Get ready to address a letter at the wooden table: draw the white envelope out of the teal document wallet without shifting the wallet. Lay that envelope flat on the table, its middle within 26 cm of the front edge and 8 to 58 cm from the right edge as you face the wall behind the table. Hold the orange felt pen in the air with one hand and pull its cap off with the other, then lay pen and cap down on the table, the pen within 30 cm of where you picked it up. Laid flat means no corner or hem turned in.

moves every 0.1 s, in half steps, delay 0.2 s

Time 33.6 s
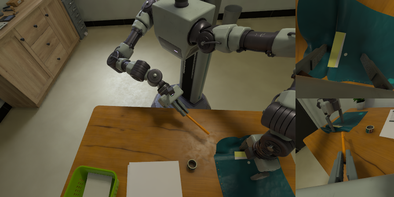C552 R530662341560544434426500433009e441645429 L581677296500600500503500400104e610578342

R550502447500504500500
R559506438500506500500
R559506440498506500500
R551508449
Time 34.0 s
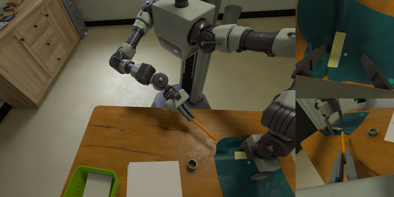C552 R537662334560544433425501434009e448643422 L581677296500600500503500400104e610578342

R533516464498504500500
R519526481
R507532493
R502534500
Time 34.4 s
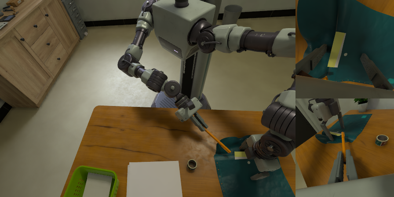C552 R547664324558544431424500436009e460642415 L581677296500600500503500400104e610578343

R500528502
R500520502
R500516502
R500512502
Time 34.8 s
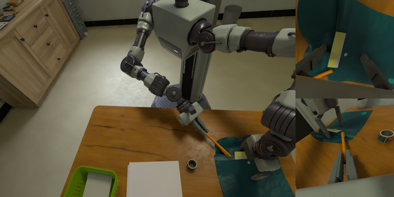C552 R548671322557543430423500436009e462645416 L581677296500600500503500400104e610578343

R500508502
hold
hold
hold
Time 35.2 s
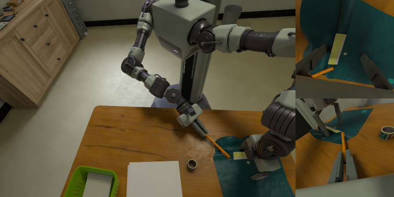C552 R548674322557543430423500436009e463647417 L581677296500600500503500400104e610578343

hold
hold
hold
hold
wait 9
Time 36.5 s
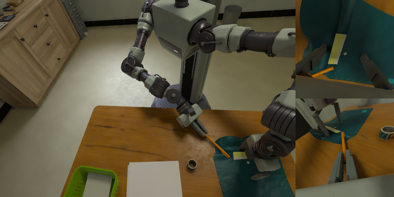C552 R548674322557543430423500436009e463647417 L581677296500600500503500400104e610578343

hold
hold
hold
hold
hold
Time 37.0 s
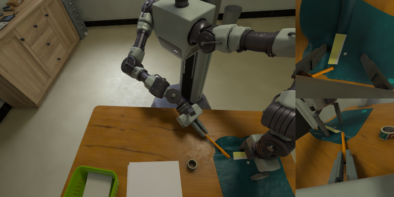C552 R548674322557543430423500436009e463647417 L581677296500600500503500400104e610578343

hold
hold
hold
hold
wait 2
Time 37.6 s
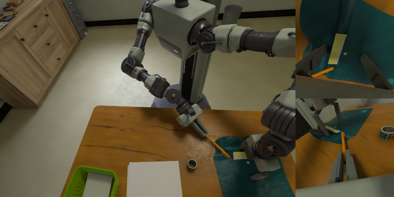C552 R548674322557543430423500436009e463647417 L581677296500600500503500400104e610578343

hold
hold
hold
hold
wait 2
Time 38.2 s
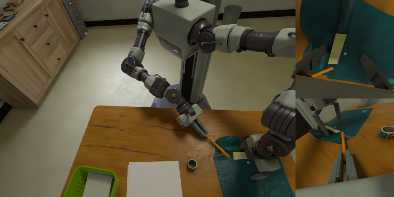C552 R548674322557543430423500436009e463647417 L581677296500600500503500400104e610578343

hold
hold
hold
hold
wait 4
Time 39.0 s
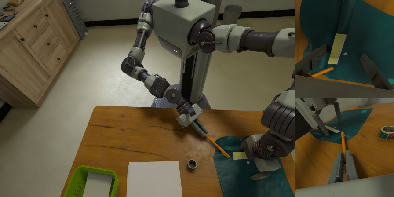C552 R548674322557543430423500436009e463647417 L581677296500600500503500400104e610578343

hold
hold
hold
hold
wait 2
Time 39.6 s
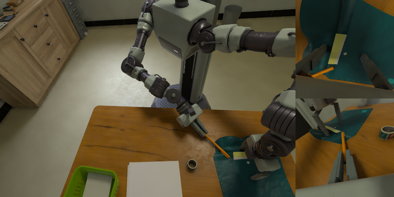C552 R548674322557543430423500437009e463647417 L581677296500600500503500400104e610578343

hold
R500500502
R500502502
R500504502
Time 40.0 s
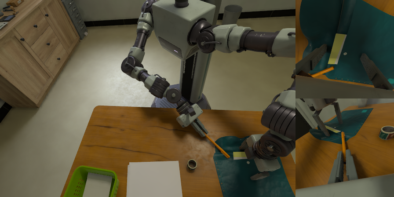C552 R548674322557543430423500437009e463647417 L581677296500600500503500400104e610578343

R500506502
hold
hold
hold
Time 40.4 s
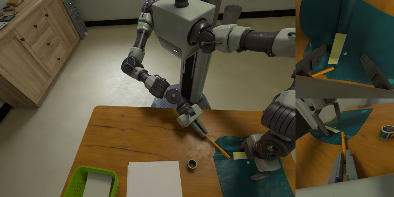C552 R548675322557542430423500437009e463648417 L581677296500600501503501400104e610578343

hold
hold
hold
hold
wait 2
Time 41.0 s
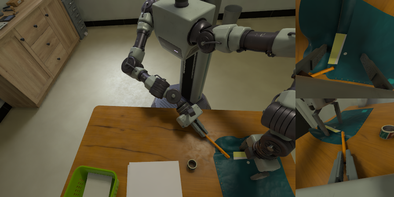C552 R548675322557543430423500437009e463648417 L581677296500600501503501400104e610578342

hold
hold
hold
hold
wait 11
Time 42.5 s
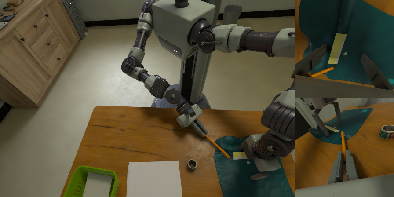C552 R548675322557543430423500437009e463648417 L581677296500600500503500400104e610578343

hold
hold
hold
hold
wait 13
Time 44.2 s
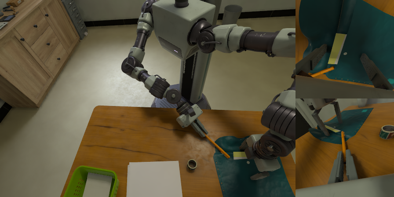C552 R548675322557543430423500437009e463648417 L581677296500600501503501400104e610578343

hold
hold
hold
hold
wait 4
